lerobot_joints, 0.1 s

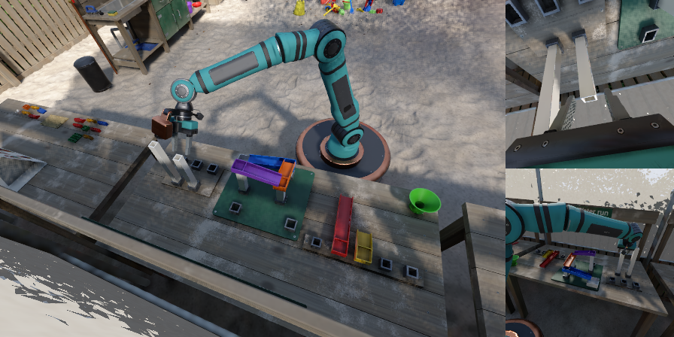R joints 49 18 82 35 59 -63, 704 -586 239, 62 2 -78, -3 100 0, 52. Camera 1101 -25 893, -50 -31 -81, -40 91 -11
{"j1.pos": 49.5, "j2.pos": 17.6, "j3.pos": 81.6, "j4.pos": 34.5, "j5.pos": 59.0, "j6.pos": -63.4, "grip.pos": 47}

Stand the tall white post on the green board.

{"j1.pos": 49.3, "j2.pos": 18.9, "j3.pos": 81.4, "j4.pos": 35.6, "j5.pos": 58.5, "j6.pos": -65.4, "grip.pos": 47}
